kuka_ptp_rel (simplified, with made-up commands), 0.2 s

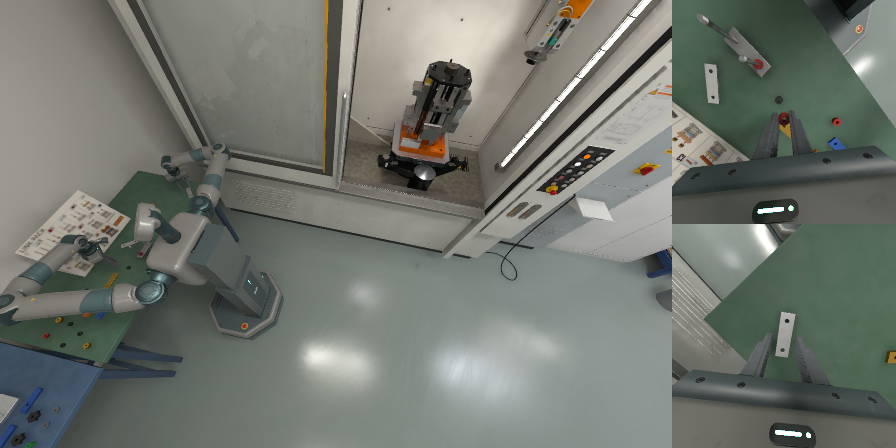R joints 98 83 -104 111 -92 84 -105, 466 -537 45, 0 0 -100, 74 68 0, 44. L joints 110 27 -111 113 -78 73 -46, 531 94 114, 0 0 -100, -80 60 0, 19. Torso joints 685. Base. Camera -731 395 1460, 5 -52 -85, -98 -18 5

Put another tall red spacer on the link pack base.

R: PTP_REL {A1 0.00, A2 -0.01, A3 0.00, A4 0.05, A5 -0.02, A6 0.00, A7 0.06}
L: PTP_REL {A1 0.63, A2 -3.92, A3 0.50, A4 -3.62, A5 2.04, A6 -0.38, A7 8.19}
L: GRIP(10.8)
